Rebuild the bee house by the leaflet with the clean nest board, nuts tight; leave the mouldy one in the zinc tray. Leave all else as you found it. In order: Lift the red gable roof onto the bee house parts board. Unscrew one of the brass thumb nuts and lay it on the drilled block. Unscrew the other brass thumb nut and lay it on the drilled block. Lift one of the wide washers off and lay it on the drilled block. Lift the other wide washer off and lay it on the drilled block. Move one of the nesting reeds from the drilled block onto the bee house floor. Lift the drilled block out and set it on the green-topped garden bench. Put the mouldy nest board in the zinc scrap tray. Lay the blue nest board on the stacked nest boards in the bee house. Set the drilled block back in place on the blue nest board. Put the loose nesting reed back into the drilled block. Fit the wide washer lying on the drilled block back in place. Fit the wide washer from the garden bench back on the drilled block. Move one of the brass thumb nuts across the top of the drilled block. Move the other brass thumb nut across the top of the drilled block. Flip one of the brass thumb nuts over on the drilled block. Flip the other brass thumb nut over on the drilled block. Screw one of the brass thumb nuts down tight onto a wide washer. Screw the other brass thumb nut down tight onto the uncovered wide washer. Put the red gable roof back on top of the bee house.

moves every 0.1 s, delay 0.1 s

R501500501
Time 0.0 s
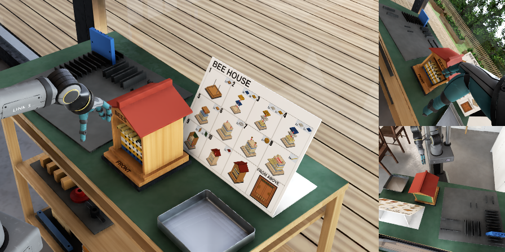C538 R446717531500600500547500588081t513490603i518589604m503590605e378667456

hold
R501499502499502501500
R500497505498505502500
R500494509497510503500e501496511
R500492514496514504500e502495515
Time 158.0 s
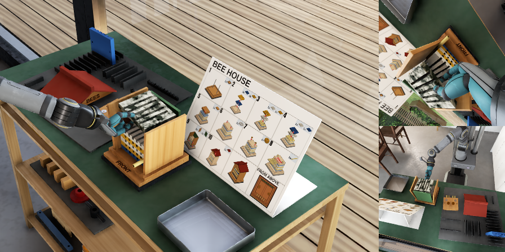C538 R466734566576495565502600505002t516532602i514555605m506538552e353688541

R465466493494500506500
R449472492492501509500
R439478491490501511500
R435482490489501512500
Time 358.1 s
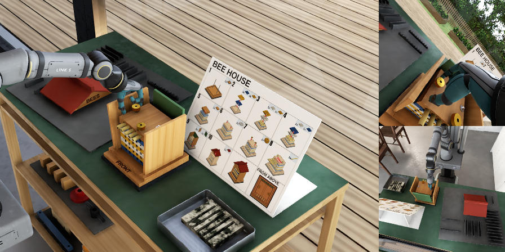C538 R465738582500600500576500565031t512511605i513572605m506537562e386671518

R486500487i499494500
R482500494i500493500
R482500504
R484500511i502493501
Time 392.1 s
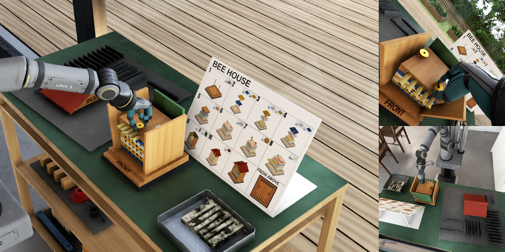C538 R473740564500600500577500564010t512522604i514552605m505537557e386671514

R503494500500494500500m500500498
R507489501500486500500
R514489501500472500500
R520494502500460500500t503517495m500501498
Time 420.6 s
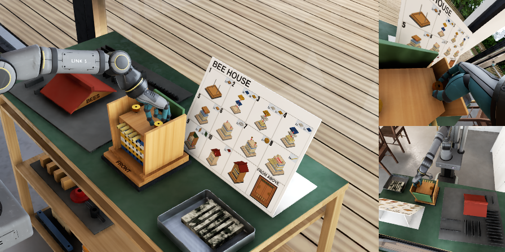C538 R485739566500600500599500483013t511523604i514559606m506538553e391677531

R501499499501438500500
R502498499501437500500m500499502
R502498500502436500500t501499500i500500499m500499505
R501498501502435500500i499499499
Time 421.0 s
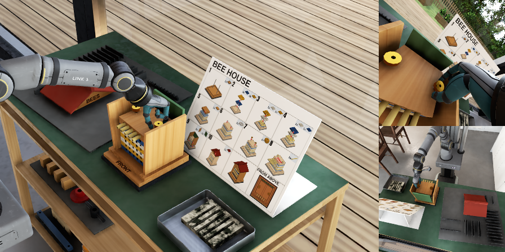C538 R485739565499600498585502552017t511520604i514561606m506538553e395675519

R501498501503434500500t501499500m499500505
R501498500502434500500m499500505
R501499499502441500500t501504500i500497500m500500505
R501500499501461500500i500496500
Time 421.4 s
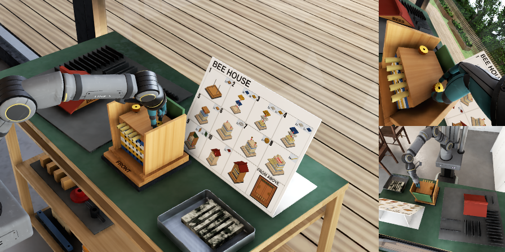C538 R485739566500600499523501597017t512519604i513561605m505537559e409685512

R500501499i500496500
Rt500499500i500496500
R499500500500500501500t500502500i500499500
R500500500t500506499i500495499m500500498
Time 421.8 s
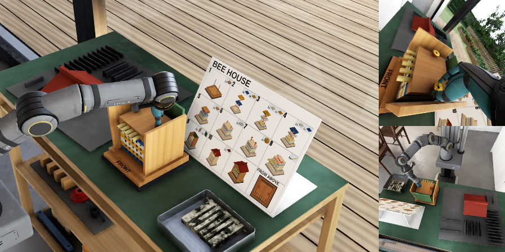C538 R485739565501600500489500599013t513521604i513557605m506537562e417694513

Rt500506499m500500497
Rt500506499
Rt500506499i501495499m500500497
hold
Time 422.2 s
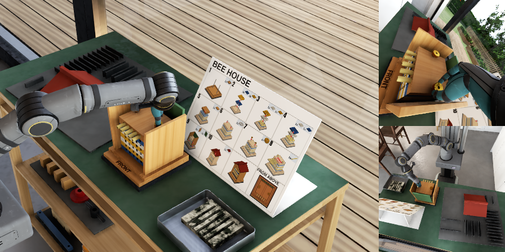C538 R485739565500600500490500599011t513523604i513556605m506537559e418694513

R500500500500505500500t500507499i501494499m500500497
R500500500500520500500
R500500500500537500500t500507498m500500497
R500500500500554500500
R500500500500563500500i500496499
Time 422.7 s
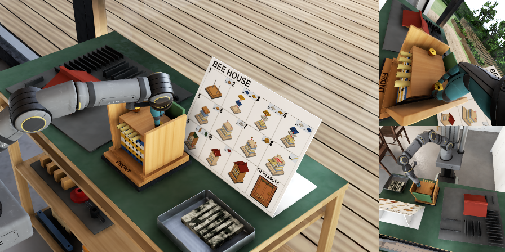C538 R485739565500600500509500600011t512523605i513555605m506537556e413688512

R500500500499566500500t503507498i500494498
R500500499499566499500t504508498i500493498m500500499
R500500500499565499500t504509498i501491497m500501498
R500499500500564499500t504510498i501489497
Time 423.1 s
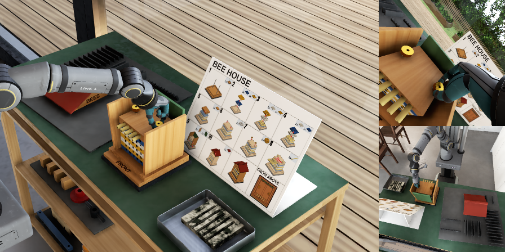C538 R485739565498600499576502565009t511524604i513556605m506537555e397676516

R500499500500564499500t504510498i501488497
R501499499499563499500t503507498i501490497
R501498499498547498500t501502499i500496499
Rt500499500i501500500
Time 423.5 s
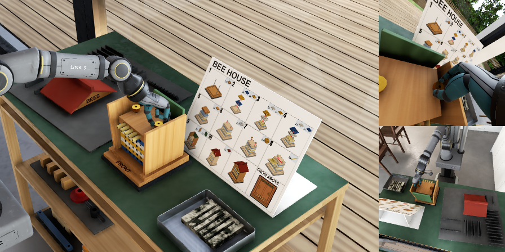C538 R485739566499600501600502494009t511525604i513556605m506538553e391676529

Rt500499500i500502500
R499499499499498500500t501499500i500502500
R500500500500480501500t501498500i500502500
R500500500500459501500i500502500
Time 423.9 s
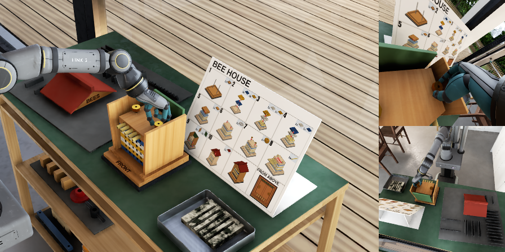C538 R485739565500600500596500473013t510523604i513558605m506538553e391678533

R500500499500444500500
R500499499501439500500t501498500m500499504
R501499499501438500500t501497500m500498506
R502498500501436500500m500499506
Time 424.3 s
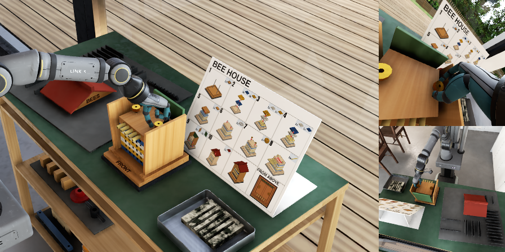C538 R485739565499600499596501529015t511521604i513560605m506538554e392675523

R502498500502435499500
R501498501502434500500m499500503
R501498500502435500500
R501499500502436501500t501500501i500499500m500500503
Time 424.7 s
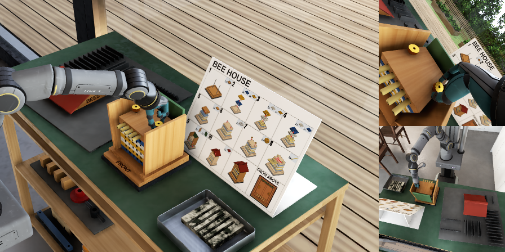C538 R485739565500600498549501587017t512519604i513561605m506537560e403680513

R500500499502453501500t501504501i500496500
R500501499501474501500
Rt500505500i499495500
Rt500502500i500499500
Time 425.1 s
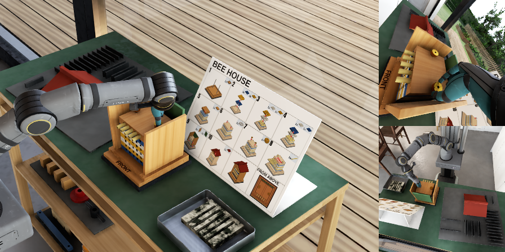C538 R485739565500600500491500600013t513521605i513558605m506536562e417694513

Rt500505499i500496499m500500499
Rt501510497i501492497m500500497
Rt501512496i501489497
Rm500500497
Rt501512497m500500497
Ri502490497
Rm500500497
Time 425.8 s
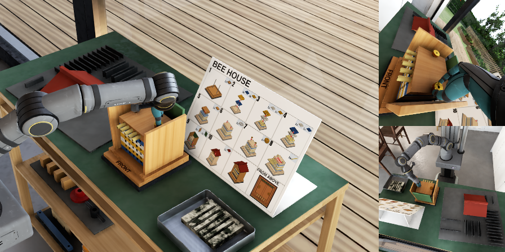C538 R485739565500600500489500599009t513524604i513555605m506537559e418694513

hold
R499499501
Rm500500498
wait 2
R499499501500512500500t501515496i502488497m500501498
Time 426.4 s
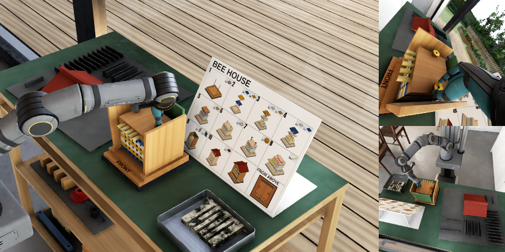C538 R485739565500600500490500599009t513524604i513554605m506537555e417694513

R499499501500524500500t502521493i503483494
R499499500500536500500t502522492i503482493
R499499500500542500500t503523492i502482493
R500499500500545500500t505523492
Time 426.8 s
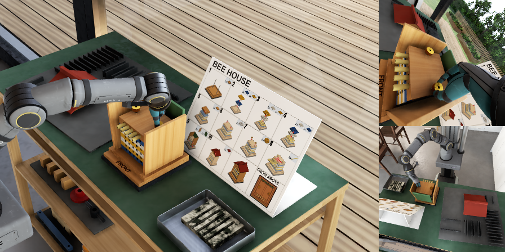C538 R485739565500600500518500598009t509524604i515553605m506538553e412687512

R500499500500547500500t508522492
R501499500500548499500t511522492
R500499500500547499500
R500499499500538499500
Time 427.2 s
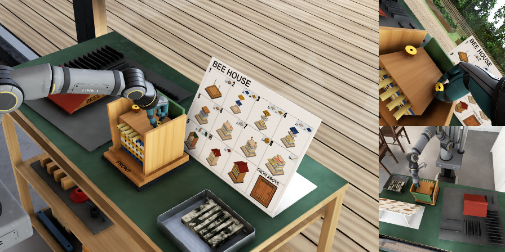C538 R485739566499600500568500573008t507525604i515553605m506538553e400678514

R500499499500527500500
R500499499500519500500t512522492
R500499499499517500500
R500499499499517500500
